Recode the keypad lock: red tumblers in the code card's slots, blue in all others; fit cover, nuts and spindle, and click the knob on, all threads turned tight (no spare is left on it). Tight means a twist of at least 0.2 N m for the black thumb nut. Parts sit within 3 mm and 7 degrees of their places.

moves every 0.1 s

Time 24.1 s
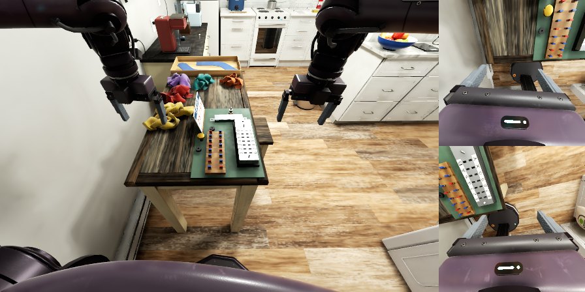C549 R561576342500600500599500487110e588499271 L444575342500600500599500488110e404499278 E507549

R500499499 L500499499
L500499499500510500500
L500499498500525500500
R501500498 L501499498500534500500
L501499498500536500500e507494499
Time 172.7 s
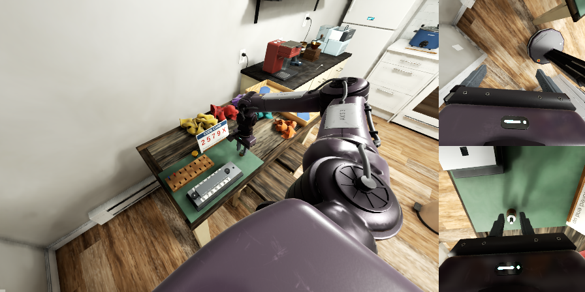C548 R529656381500600500435500576033e577552335 L380575262500600500599500489110e403498189 E458548

hold
hold
hold
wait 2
R501496499
R501489498
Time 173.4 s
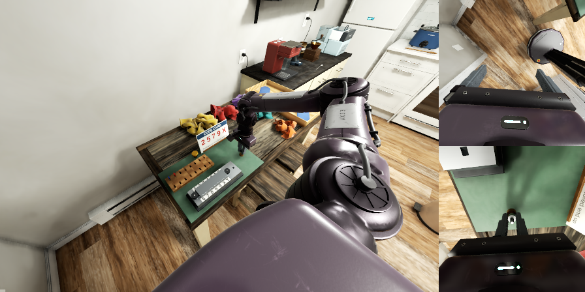C548 R529655381500600500435500576016e577552335 L380575262500600500599500489110e403498189 E458548

R500480498
R500474497
R497474492
R493480484
R488487475
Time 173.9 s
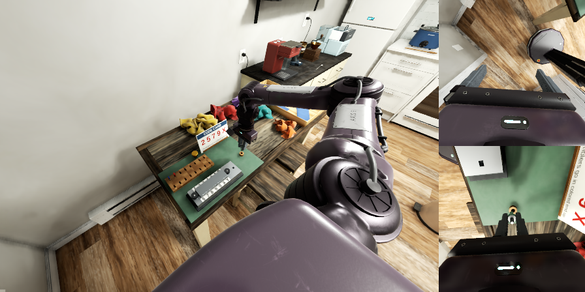C548 R528644378500600501435500576016e581550333 L380575262500600500599500489110e402498189 E458548

R485495466
R483498462
R483499460
R484500463
R486500469
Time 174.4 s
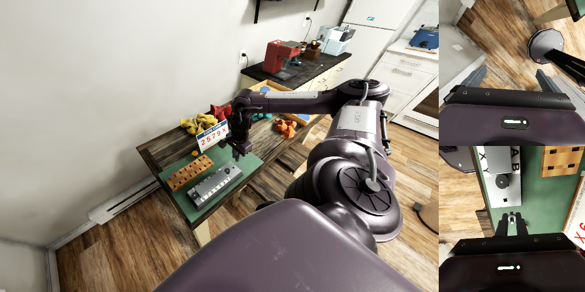C548 R519643359501600501435500576016e583551331 L380575262500600500599500489110e403498189 E458548

R490500479
R495502489
R498503495
hold
R501499499500500501500
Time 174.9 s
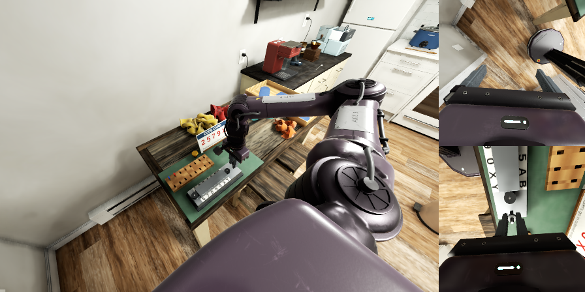C548 R516644353500600500435500576016e582551332 L380575262500600500599500489110e403498189 E458548

hold
R500499499
R500500499
R501502499
R501505499500499499500
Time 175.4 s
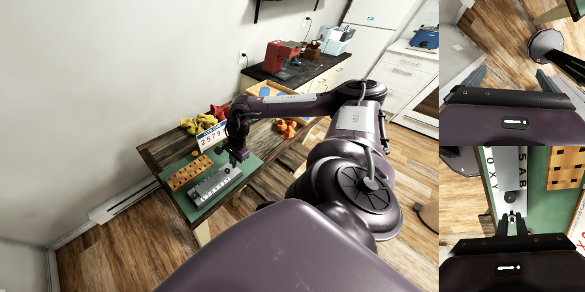C548 R517645353500600500435500576016e583551332 L380575262500600500599500489110e403498189 E458548

R500507499e495498504
R500506499500500500500e496498504
R501503499e498499502
Re499500502
hold
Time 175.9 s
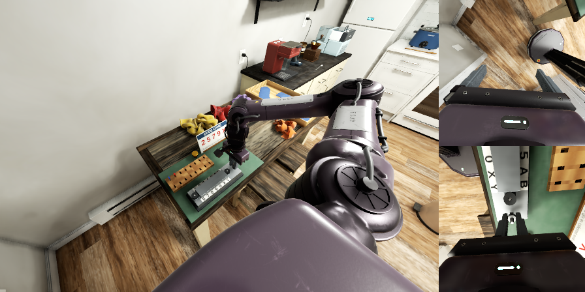C548 R517648353500600500435500576016e582551332 L380575262500600500599500489110e403498189 E458548

hold
hold
R500503499
R500507499
R501507499
R501505499500500500516
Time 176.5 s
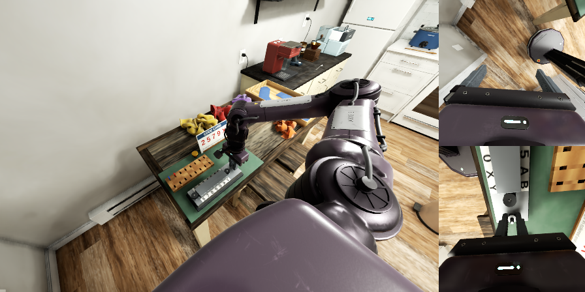C548 R516650353500600500435500576016e581552333 L380575262500600500599500489110e403498189 E458548

hold
hold
hold
hold
R500493498
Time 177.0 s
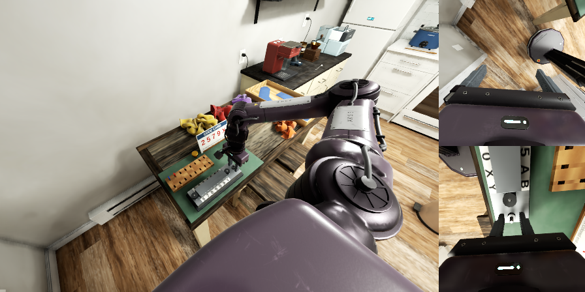C548 R517651353500600500435500576032e581552333 L380575262500600500599500489110e402498189 E458548

R499487498
R498484499501499500500
R497485501500497500500
R491490504500493500500
R484496507500488500514
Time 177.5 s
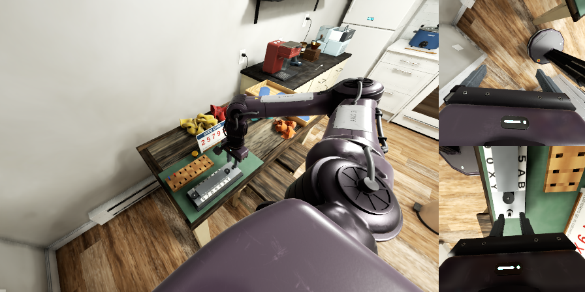C548 R514644354500600500431500572032e581551333 L380575262500600500599500489110e402498190 E458548

R479499509500485500500
R476499511500483500500e474493514
R476499511500483500500
R477498511501483500500
R477499510501482500500
